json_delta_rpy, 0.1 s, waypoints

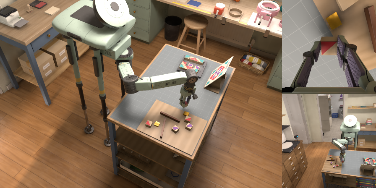R 749 -61 82, 0 0 -100, -47 -88 0, 35. Base. Camera 1055 -1203 1455, -32 57 -75, 86 51 2

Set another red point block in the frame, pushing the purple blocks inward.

{"arm": {"position": {"x": -13.3, "y": 137.2, "z": 0.0}, "rotation": {"roll": -0.1, "pitch": 0.3, "yaw": 40.1}, "grip": 0.25}, "base": {"forward": -0.4, "left": 0.1, "turn_left": 0.0}}
